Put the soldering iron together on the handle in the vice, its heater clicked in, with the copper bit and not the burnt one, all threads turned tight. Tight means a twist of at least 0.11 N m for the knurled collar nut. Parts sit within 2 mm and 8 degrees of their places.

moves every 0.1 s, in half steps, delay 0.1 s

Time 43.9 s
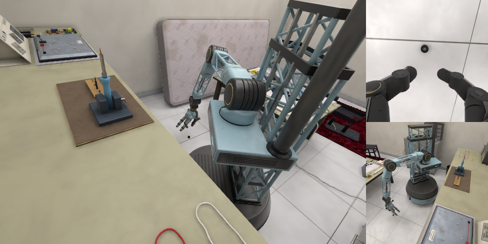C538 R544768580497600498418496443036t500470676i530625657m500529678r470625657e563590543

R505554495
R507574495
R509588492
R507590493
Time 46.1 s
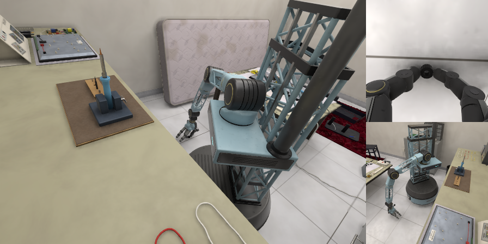C538 R546799578497600498418497443021t500476676i530625657m500521678r470625657e564622539

R500500498t500504498i500496503m500494497r500496503
R500490498t500507497i500493506m500489495r500493506
R500478500i500493506m500489496r500490509
R500460502t500507498i500492506r500493506
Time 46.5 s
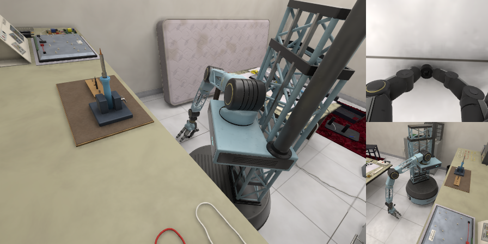C538 R546798577497600498418497443018t500477675i530622659m500519677r470619662e564621539

R500444502i500492506r500494504
R500420500498500498500i500492506r500495504
R500404500i500492505r500497502
R498392500i500492505
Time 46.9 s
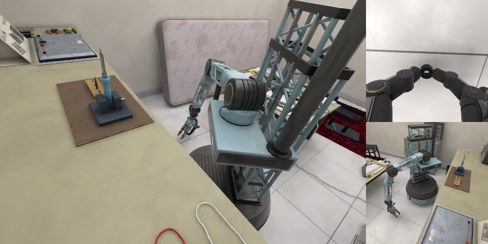C538 R546786578497600498418497443018t500478675i530612667m500519677r470608670e564609541

R500390500i500492505
R500388500i500492505r500498501
R500388500i500492504
R500388500r500497502
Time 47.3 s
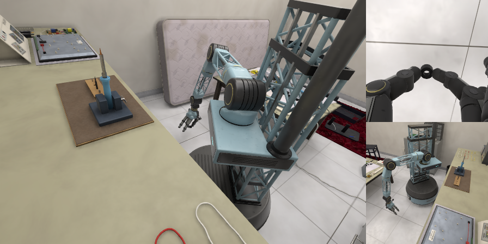C538 R546763578497600498418497443018t500478675i530603673m500519677r470608670e564585543

R500390502r500497502
R500398500i500497501
R500410500r500499500e505420481
R500434500
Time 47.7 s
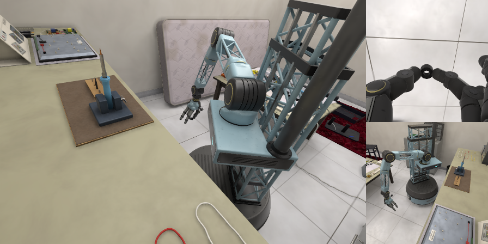C538 R546739578498600498418497443018t500478675i530597675m500519677r470605672e566562540

R498460500r500499500
R500482500r500496502
hold
R500500500r500495502
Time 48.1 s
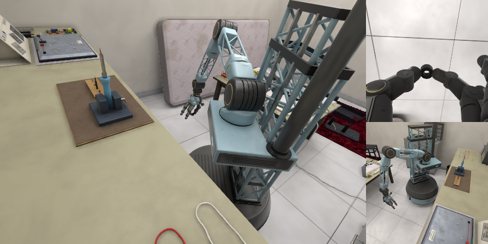C538 R546729578498600498418497443018t500478675i530595676m500519677r470603673e566553537

hold
Rr500497501
R500496500r500496501
R500488500e500488500
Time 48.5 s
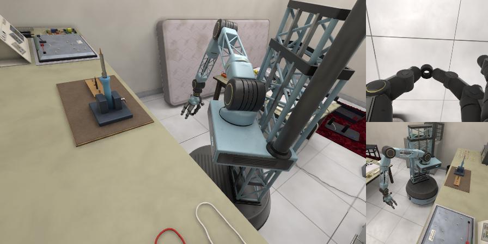C538 R546729578498600497418497443018t500478675i530595676m500519677r470597675e566553537

R500480500e500478500
R500472500e498472500
R500466500e500464500
R500456500e500456500
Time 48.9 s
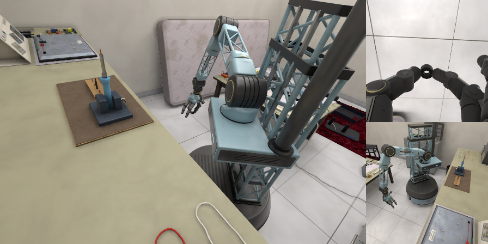C538 R546724578498600497418497443018t500478675i530595676m500519677r470594676e566549537

R500450500e502450498
R500448500e501448496
R500452500e502454498
R500458500e500458500
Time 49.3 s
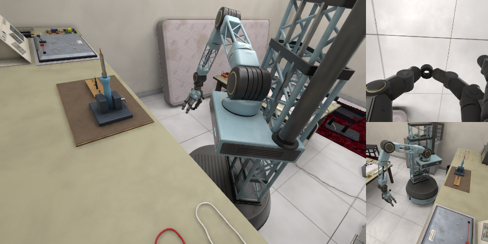C538 R546713578498600498418497443018t500478675i530595676m500519677r470594676e566539537

R500460500e500460500
R500462500e500462500
R500464498e500462500
R500460500e500460500
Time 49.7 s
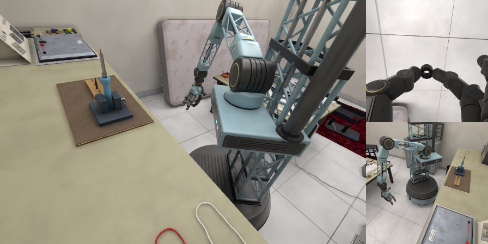C538 R546705578498600497418497443018t500478675i530595676m500519677r470594676e566530537

R500460500e500460500
R500460500e500460500
R500458500e500458500
R500458500e500458500
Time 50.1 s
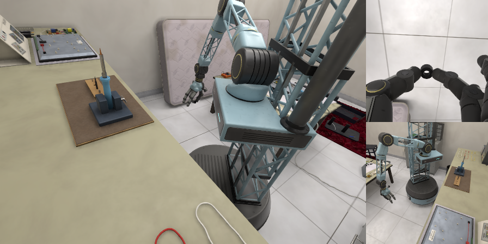C538 R546696578498600497418497443018t500478675i530595676m500519677r470594676e566522537

R500458500e500458500
R500460500e500458500
R500456500e500456500
R500456500e502456500
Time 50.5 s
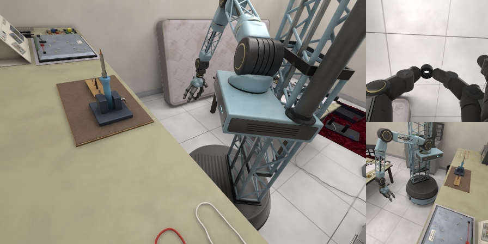C538 R546687578498600497418497443018t500478675i530595676m500519677r470594676e566512537

R500458500e500458500
R500458498e500458500
R500458498e500458500
R500458500e500458500
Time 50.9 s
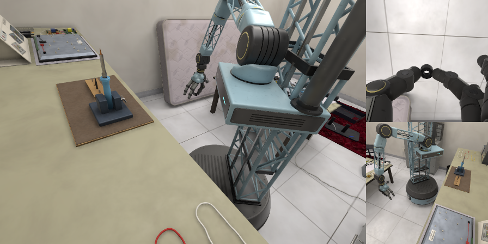C538 R546677578498600497418497443018t500478675i530595676m500519677r470594676e566503537

R500456500e500456500
R500456500e500456500
R500458500e500458500
R500458500t500507497m500491497e500458500
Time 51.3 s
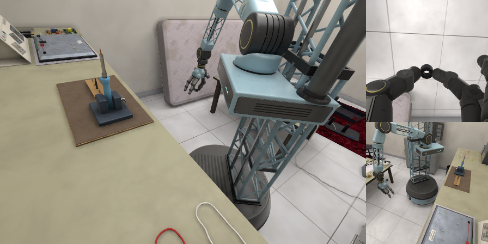C538 R546668578498600497418497443018t500478675i530595676m500519677r470594676e566494537

R500456500e500456500
R500456500e500456500
R500462500e500462502
R500470500e498468502
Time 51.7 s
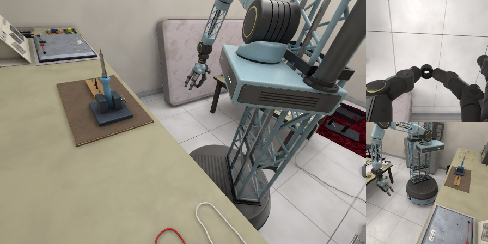C538 R546659578498600497418497443018t500478675i530595676m500519677r470594676e566484537

R502478500e498476502
R500486498e500484500
hold
R500496500
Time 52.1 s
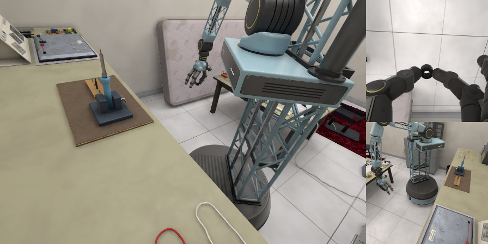C538 R546655578498600497418496443018t500478675i530595676m500519677r470594676e566479537

hold
hold
hold
R497486496500496500500
R495470493500492500500
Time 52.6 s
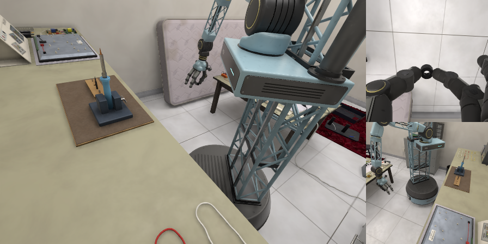C538 R546655578498600497418497443018t500478675i530595676m500519677r470594676e566479537

R490444488502484500500
R485420483500476500500
R479396475500468500500
R476380472500462500500
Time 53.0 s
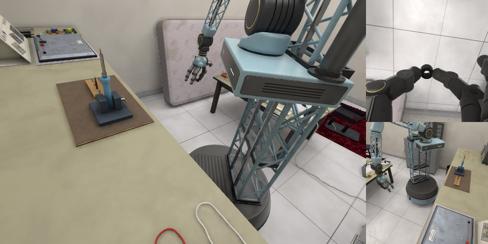C538 R544644575498600498425497434018t500478675i530595676m500519677r470594676e566469533

R472372469500460500500
R471372465498460500500
R468376461498460500500
R465378454498458498500
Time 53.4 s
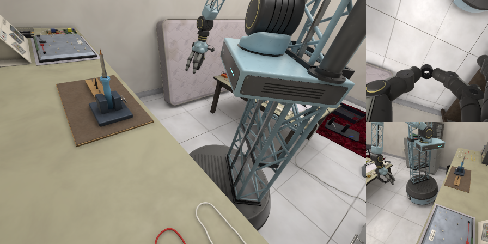C538 R538617569498600498448497415018t500478675i530595676m500519677r470594676e570447522

R459384445498460498500
R456388439498460500500
R453394432498460500500
R450400426498460500500
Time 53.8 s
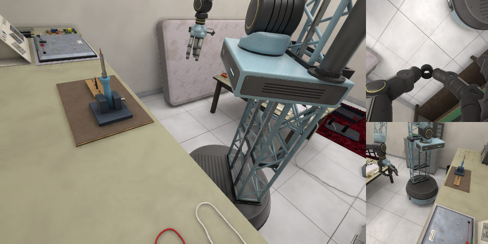C538 R530592557500600498476498403018t500478675i530595676m500519677r470594676e572428507

R444408419498460500500
R441416413498458500500
R440422407498458500500
R437426404498460498500
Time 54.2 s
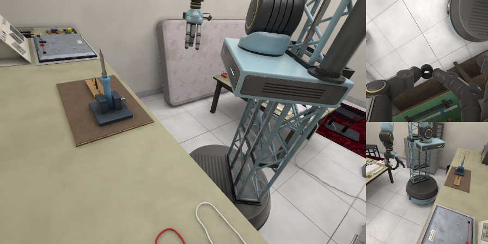C538 R518572540500600498506498400018t500478675i530595676m500519677r470594676e572414490

R437428404498460500500
R437430404498460500500
R438432400498460500500
R438436396496458501500
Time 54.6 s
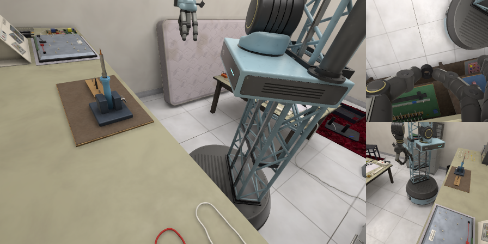C538 R505556520502600499536498407018t500478675i530595676m500519677r470594676e570404473

R439440393496458501500
R441446391498460500500
R441452389498460500500
R440456385496460501500
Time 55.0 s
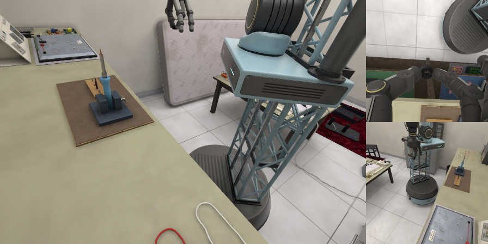C538 R493543497502600499562498422018t500478675i530595676m500519677r470594676e567397456

R443464382496460501500
R445470378498460500500
R444476376498458500500
R446480376496458501500e486496482
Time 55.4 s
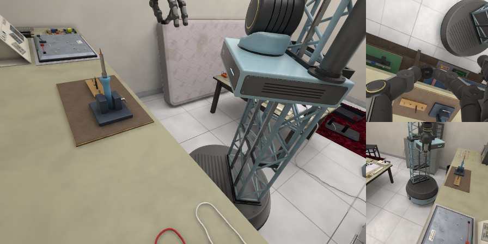C538 R481535472503600500583497444018t500478675i530595676m500519677r470594676e564394442

R450486375496460501500e484500501
R452492375496460501500e481506528
R455496380498462500500e474516566
R459500392498466500500e463528596
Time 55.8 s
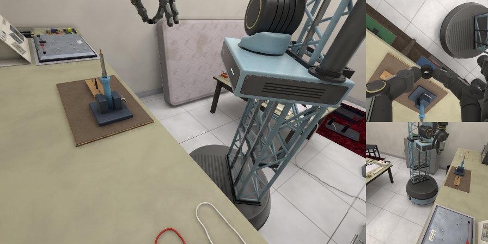C538 R470532445504600501596497472018t500478675i530595676m500519677r470594676e560394440

R463500401496468501500e449538607
R466500403496470501500e436544602
R466500405498470500500e422552592
R466502407498470500500e409560580
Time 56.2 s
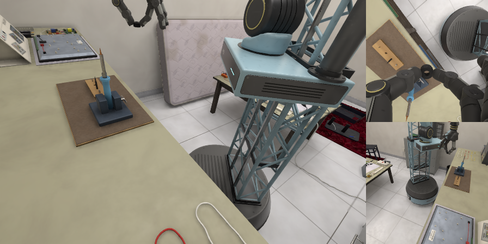C538 R462532423504600501600496496018t500478675i530595676m500519677r470594676e550401460

R469502408498470500500e404560563
R469500408498472500500e409546525
R469500408498472500500e417530491
R471502408498472500500e422524474
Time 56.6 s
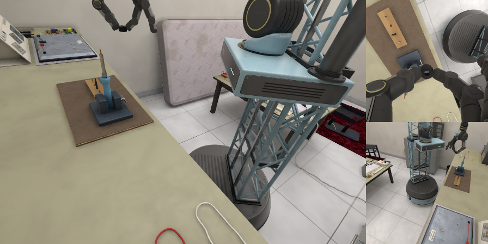C538 R455532403504600501598496518018t500478675i530595676m500519677r470594676e529412472

R472508416498472502500e425524471
R473512422498474502500e429526470
R478512437500480500500
R486510456500486500500
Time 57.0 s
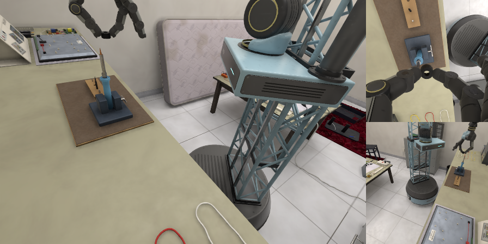C538 R449534384503600502592496538018t500478675i530595676m500519677r470594676e512418466

R492506477498492502500
R499502492
hold
hold
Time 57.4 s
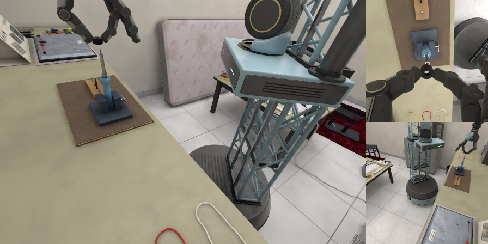C538 R447535378503600502590497544018t500478675i530595676m500519677r470594676e507420463

R502510502
R503520504500500498500
R503528504
R500530502
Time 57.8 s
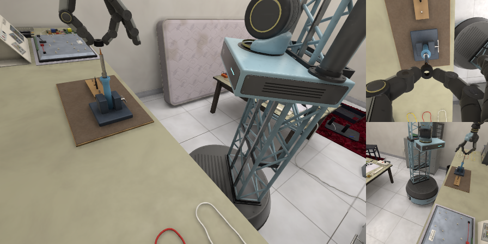C538 R447537378503600502590496544018t500478675i530595676m500519677r470594676e506421463

R502528500
R502524500502500500500
R500514500
hold
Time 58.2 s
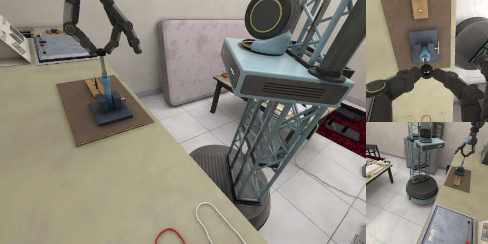C538 R447544378504600502590496544018t500478675i530595676m500519677r470594676e503423463

hold
hold
R500502500
R500506500
R500510500
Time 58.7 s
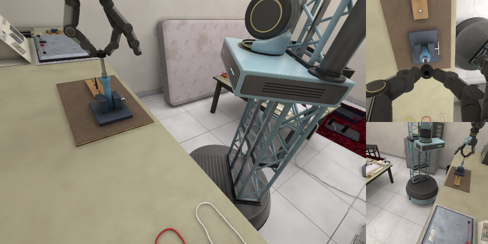C538 R447544378504600503590495544018t500478675i530595676m500519677r470594676e502423462

R500510500
R500506500
hold
hold
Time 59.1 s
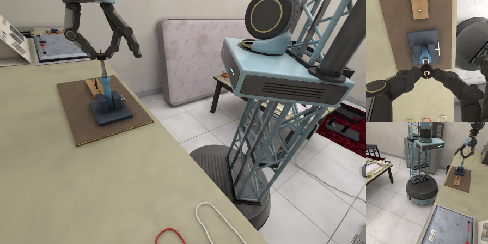C538 R447546378504600503590495544018t500478675i530595676m500519677r470594676e501424462

R500510500
R500520500
R500530500
R500536500
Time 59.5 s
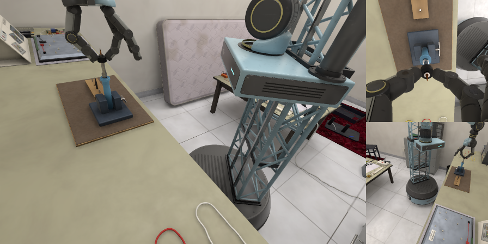C538 R447548378504600503590495544018t500478675i530595676m500519677r470594676e500425462

R500536500
R500532500
R500522500
R500512500
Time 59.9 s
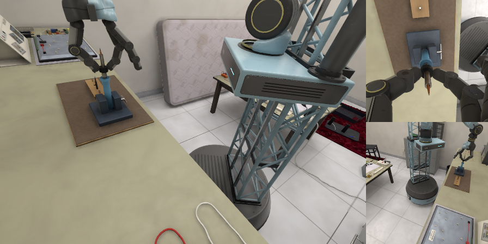C538 R447556378504600503590495544018t500478675i530595676m500519677r470594676e496428461

hold
R502502500
hold
hold
R500500500500518500500
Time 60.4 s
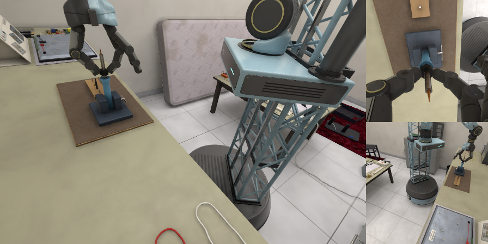C538 R447557378504600503590495544017t500478675i530595676m500519677r470594676e496428461

R500502500500542500500
R500502500500566500500e516478479
R500500500498586500500
R500500502500598500500
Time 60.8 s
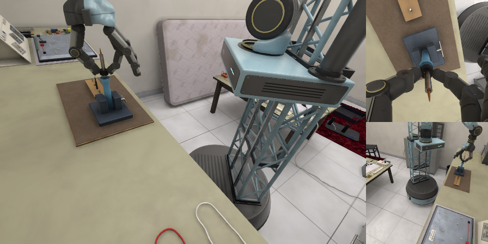C538 R447558378504600501598496517017t500478675i530595676m500519677r470594676e498425458

R500500502500602500500
R500502500500602500500
R502500502500604500500
R502500500500602500500
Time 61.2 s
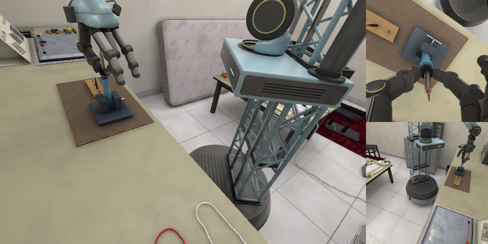C538 R447558378504600498583496445017t500478675i530595676m500519677r470594676e504417448

R502500500500600500500
R502500502498598500500
R502500500498596500500e523478459
R502500500500594500500
